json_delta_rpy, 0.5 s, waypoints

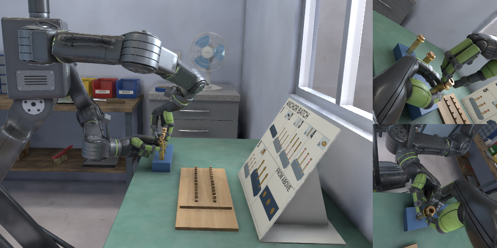R 400 -134 119, -2 0 -100, -66 75 2, 18, tips 15 28 125, 24 63 126, 6 59 125, -10 43 56, -22 42 51. L 393 -128 80, 89 -44 -14, -44 -90 0, 12, tips 15 -32 124, 23 -58 125, 6 -59 125, -10 -43 56, -22 -42 51. Base. Camera 186 -1312 441, 24 94 -23, 97 -24 2

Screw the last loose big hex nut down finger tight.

{"right": {"position": {"x": 1.8, "y": 3.8, "z": 0.1}, "rotation": {"roll": 1.3, "pitch": -0.9, "yaw": 59.4}, "grip": 0.31, "thumb": {"thumb_x": 0.0, "thumb_y": -5.0, "thumb_z": 0.0}, "index": {"index_x": -0.8, "index_y": 5.7, "index_z": -1.1}, "middle": {"middle_x": 0.0, "middle_y": 10.4, "middle_z": 0.0}, "ring": {"ring_x": 0.1, "ring_y": -2.7, "ring_z": 7.0}, "little": {"little_x": 0.1, "little_y": -1.6, "little_z": 7.0}}, "left": {"position": {"x": 0.9, "y": 1.3, "z": -1.4}, "rotation": {"roll": 0.1, "pitch": 0.2, "yaw": 0.0}, "grip": 0.00, "thumb": {"thumb_x": 1.0, "thumb_y": -16.6, "thumb_z": -5.4}, "index": {"index_x": -1.7, "index_y": 11.7, "index_z": -4.2}, "middle": {"middle_x": -0.7, "middle_y": 7.3, "middle_z": -3.3}, "ring": {"ring_x": -0.1, "ring_y": -0.3, "ring_z": -0.2}, "little": {"little_x": 0.5, "little_y": 0.4, "little_z": 0.9}}, "base": {"forward": 0.5, "left": 0.3, "turn_left": 0.0}}
